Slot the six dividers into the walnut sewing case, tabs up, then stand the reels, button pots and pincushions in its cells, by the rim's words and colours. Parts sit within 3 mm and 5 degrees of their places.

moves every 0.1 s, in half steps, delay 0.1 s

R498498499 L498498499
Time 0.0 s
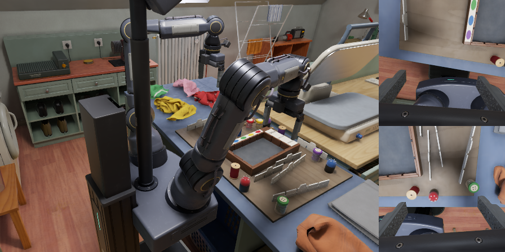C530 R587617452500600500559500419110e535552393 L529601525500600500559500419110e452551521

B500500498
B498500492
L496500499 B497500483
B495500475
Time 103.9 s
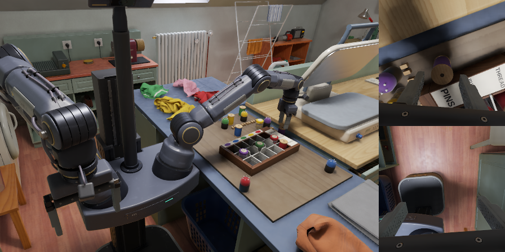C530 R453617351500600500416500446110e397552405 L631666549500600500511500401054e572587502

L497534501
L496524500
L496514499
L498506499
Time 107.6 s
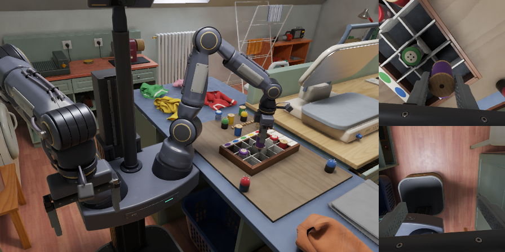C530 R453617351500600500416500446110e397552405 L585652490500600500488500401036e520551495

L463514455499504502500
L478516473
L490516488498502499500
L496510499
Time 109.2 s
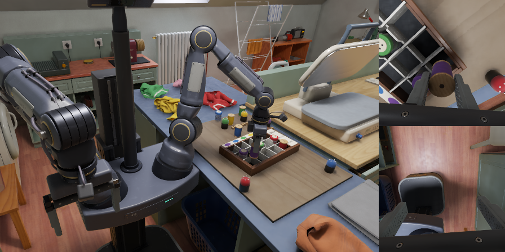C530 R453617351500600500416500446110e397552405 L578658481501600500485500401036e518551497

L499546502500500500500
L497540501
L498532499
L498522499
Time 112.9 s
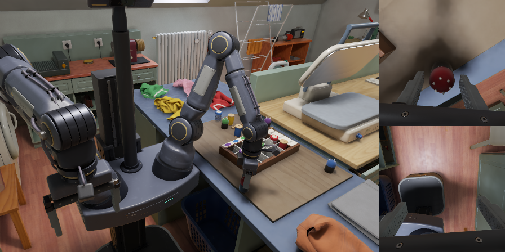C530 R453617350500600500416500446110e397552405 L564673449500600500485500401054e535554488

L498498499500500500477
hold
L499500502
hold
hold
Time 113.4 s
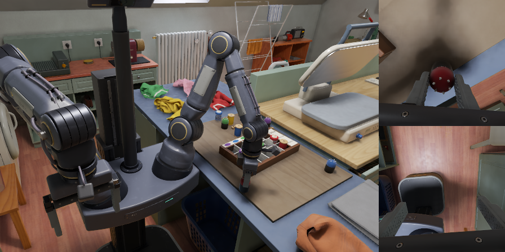C530 R453617350500600500416500446110e397552405 L564673448500600500485500401038e536554488

hold
L499500502500500500493
L499500502500500500504
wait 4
L499474502
L502448507
L509426522
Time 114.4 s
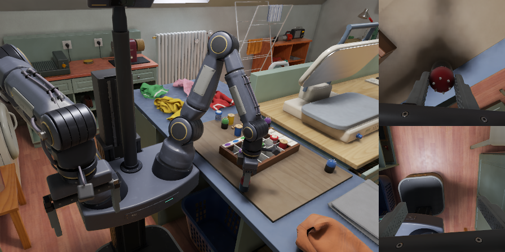C530 R453617350500600500416500446110e397553405 L564671449500600500485500401037e534553489

L516414542
L528428563
L538450582
L544472595
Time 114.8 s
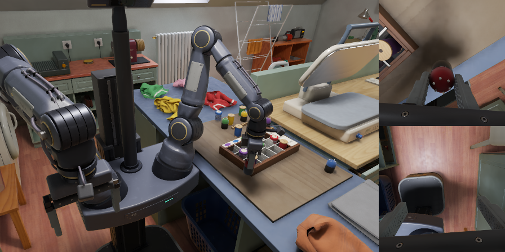C530 R453617351500600500416500446110e397552405 L568655457500600500485500401037e519551498

L545488598
L548496601
L546498600
L545500598
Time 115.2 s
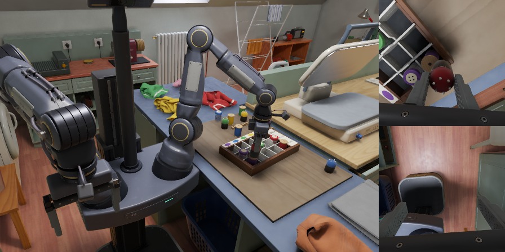C530 R453617351500600500416500446110e397552405 L578651478499600499485499401037e516551499

L546500600
L546500600
L547500603
L548500601
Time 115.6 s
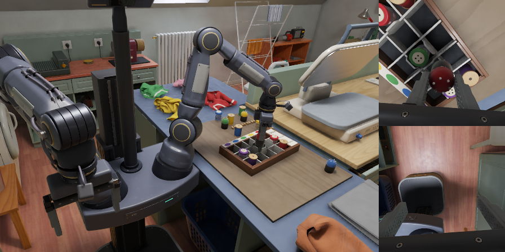C530 R453617351500600500416500446110e397552405 L588651499499600499485499401037e523551495

L547500598
L544502595
L542506594
L535512579e564532505
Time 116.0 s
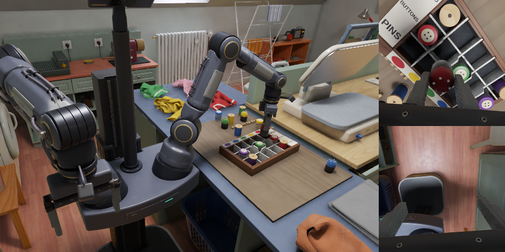C530 R453617351500600500416500446110e397552405 L599652521499600499485499401037e539555490

L527516559
L515516535
L505516515
L500508504
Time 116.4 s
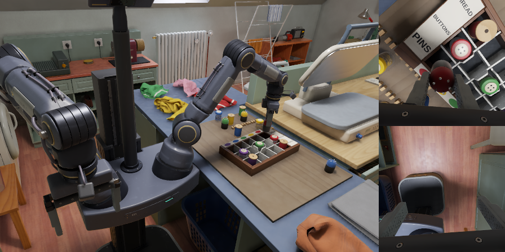C530 R453617351500600500416500446110e397552405 L605655535499600500485499401037e551562491

hold
hold
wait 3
L496498499
hold
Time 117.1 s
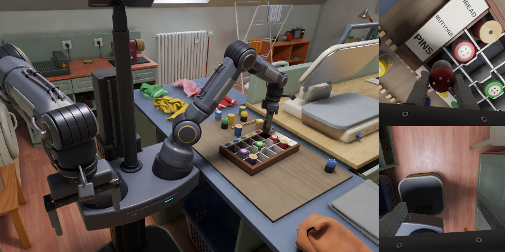C530 R453617351500600500416500446110e397552405 L606656535500600500485500401037e551562492

hold
hold
L497516501
L497536501
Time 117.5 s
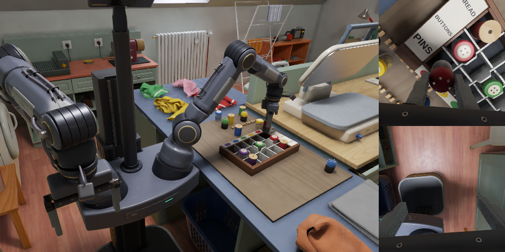C530 R453617351500600500416500446110e397552405 L606657535500600500485500401037e551562492

L498548499
L498546499
L497540501
L497532501
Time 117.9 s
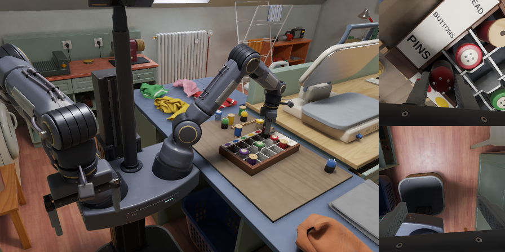C530 R453617351500600500416500446110e397552405 L606667535499600500485500401037e556565492

L498520499
L498512499500500500510
L498504499500500500507
hold
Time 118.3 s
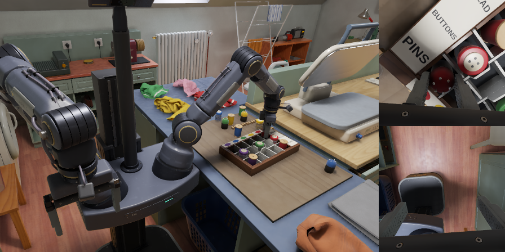C530 R453617351500600500416500446110e397552405 L605671535499600500485500401038e558567492

hold
hold
hold
L499474504
L502452511
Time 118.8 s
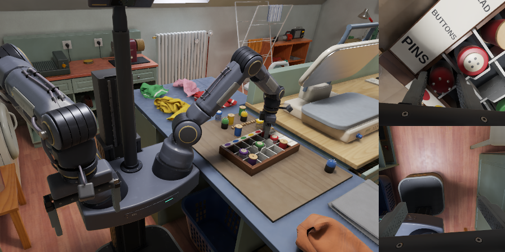C530 R453617351500600500416500446110e397552405 L605672535499600500485500401044e558568492

L511444540
L521452570500500500510
L530470592
L534490600
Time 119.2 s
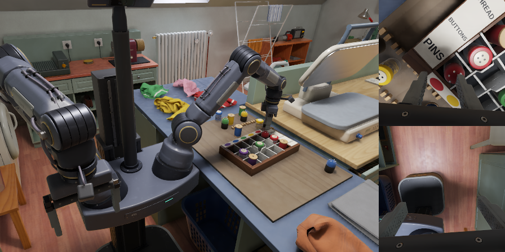C530 R453617351500600500416500446110e397552405 L608661543499600500485500401044e558568495

L533500602
L531502596501500498500
L527506582
L522510568
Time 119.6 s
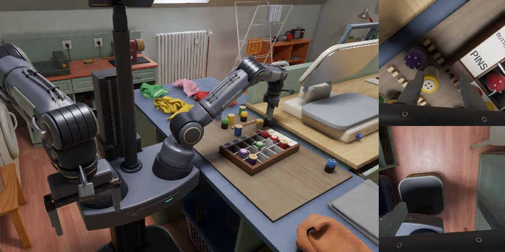C530 R453617351500600500416500446110e397552405 L616660564499600500485499401054e567583507

L514512543
L505510521
L502506507
hold
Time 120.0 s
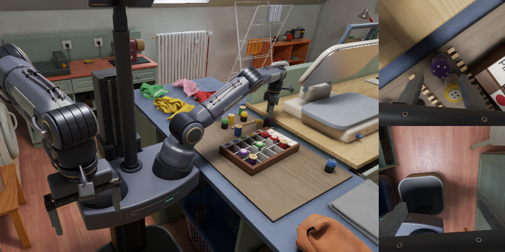C530 R453617351500600500416500446110e397552405 L619663575500600500485500401054e570593515

hold
hold
L500514500
L500530500
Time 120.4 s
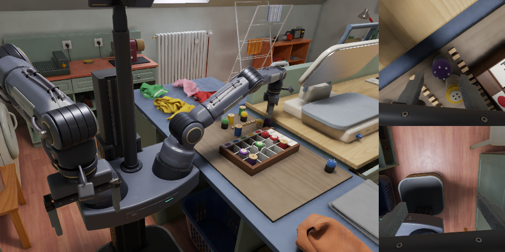C530 R453617351500600500416500446110e397552405 L619664575500600500485500401054e570594516

L499538497
L498536499
L498524499
L497514501
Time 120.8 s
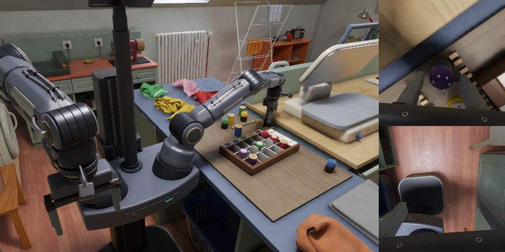C530 R453617351500600500416500446110e397552405 L620672575500600500485500401054e571596516

hold
hold
L498498499500500500477
hold
hold
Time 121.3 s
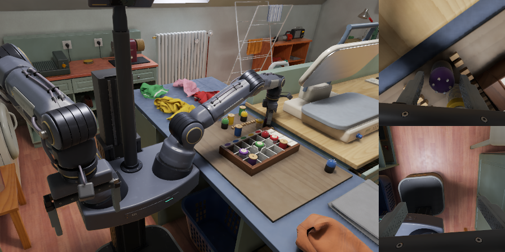C530 R453617351500600500416500446110e397552405 L620673575500600500485500401054e571597516

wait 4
L498498499500500500494
hold
hold
L496474500
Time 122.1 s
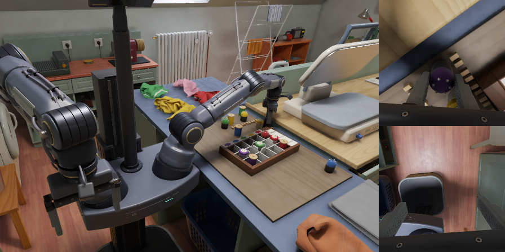C530 R453617351500600500416500446110e397552405 L620673575500600500485500401037e571597516

L496446499
L493418495
L488408487
L468422460
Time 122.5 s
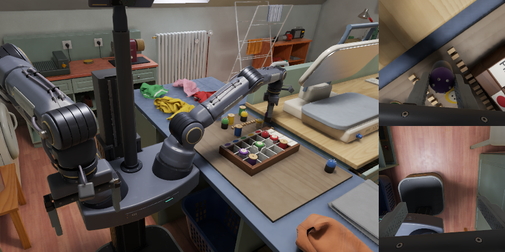C530 R453617351500600500416500446110e397552405 L619661574500600500485500401037e570593515

L446456433
L433480416
L429494414
L429500414
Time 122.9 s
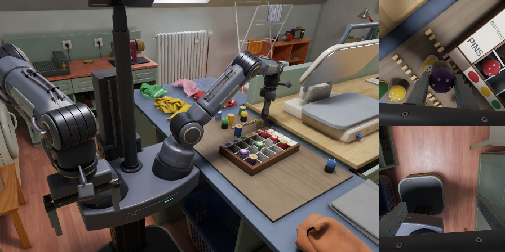C530 R453617351500600500416500446110e397552405 L608652560500600500485500401037e561574503

L429500414
L429498414
L428498412
L428498412
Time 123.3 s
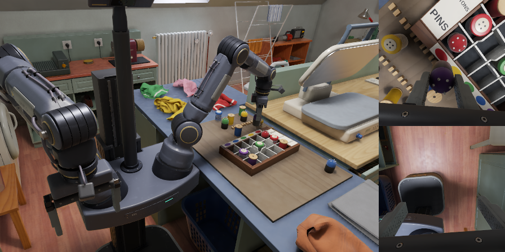C530 R453617351500600500416500446110e397552405 L593652541500600500485500401037e545559494

L431498415
L430498417
L431500415
L432502418
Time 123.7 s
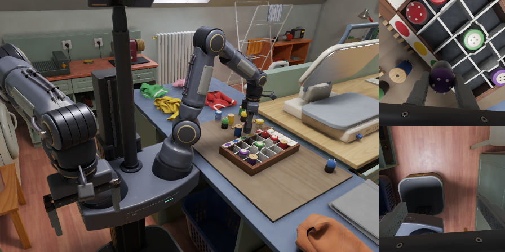C530 R453617351500600500416500446110e397552405 L578652522500600500485500401037e523550492

L437504422
L446506433
L457510448
L473514469
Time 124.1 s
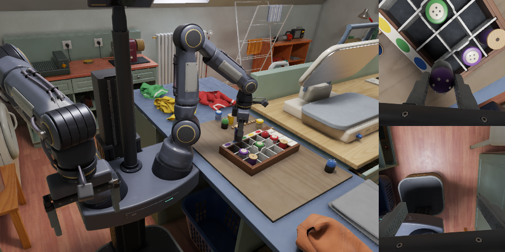C530 R453617351500600500416500446110e397552405 L565654507500600501485501401037e504549493

L485514484
L494508493
hold
hold
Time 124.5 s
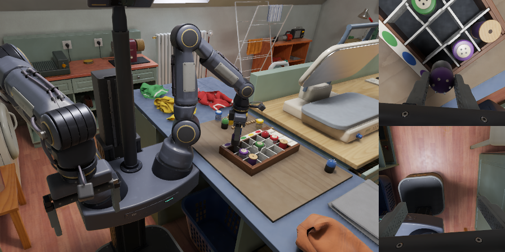C530 R453617351500600500416500446110e397552405 L562656503500600500485500401037e502549493

hold
hold
L501500503
hold
L501500503
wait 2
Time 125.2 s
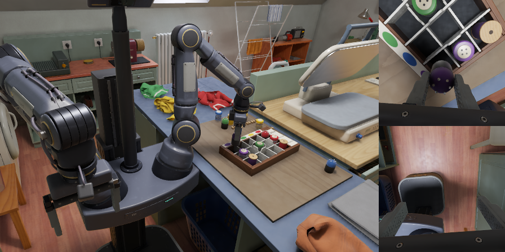C530 R453617351500600500416500446110e397552405 L563656503500600500485500401037e502549493

hold
L498518499
L498540499
L497550501
L499548502
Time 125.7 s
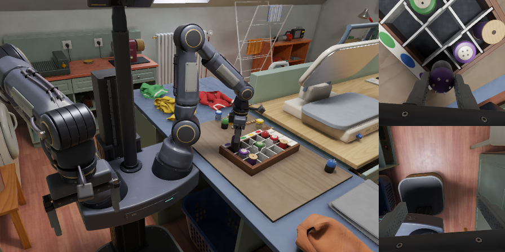C530 R453617351500600500416500446110e397552405 L562660503500600500485500401037e506549493

L498540499
L500532500
L500522500
L497512501500500500510
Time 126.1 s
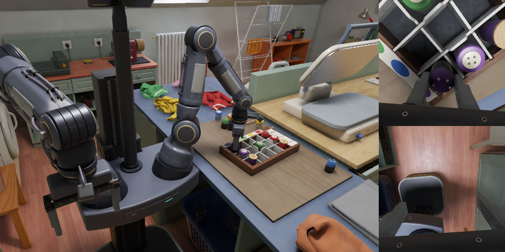C530 R453617351500600500416500446110e397552405 L562670503500600500485500401037e516549493

L497504501500500500507
hold
hold
L500500500
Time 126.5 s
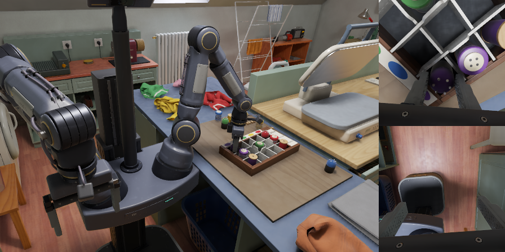C530 R453617351500600500416500446110e397552405 L562671503500600500485500401047e518550493

hold
hold
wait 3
L499476504
L498454512
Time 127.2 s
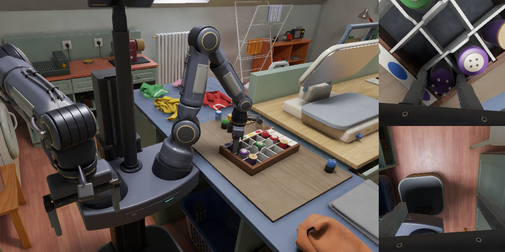C530 R453617351500600500416500446110e397552405 L562672503500600500485500401044e518550493

L497446544500496500500
L498452576500492500510
L496470597500490500500
L496490605500492500500
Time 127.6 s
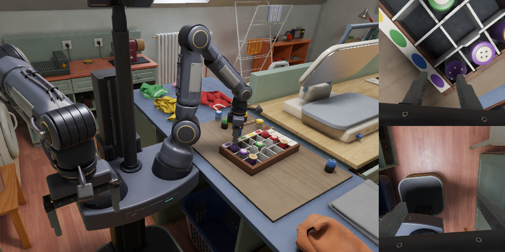C530 R453617351500600500416500446110e397552405 L562661512500600500488500401044e509549493

L495498611500492500500
L496500609500492500500
L496500609502494501500
L496500609503496499500
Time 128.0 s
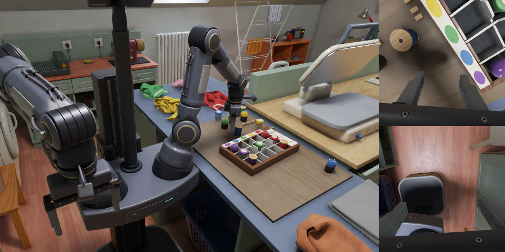C530 R453617351500600500416500446110e397552405 L561660535500600499494499400054e521550493

L494502609503496499500
L495504600
L497508590500498500500
L497512571
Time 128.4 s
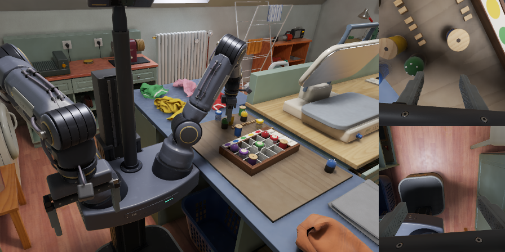C530 R453617351500600500416500446110e397552405 L560660558500600500497500400054e545559494

L495514547
L496512522
L497506508
hold
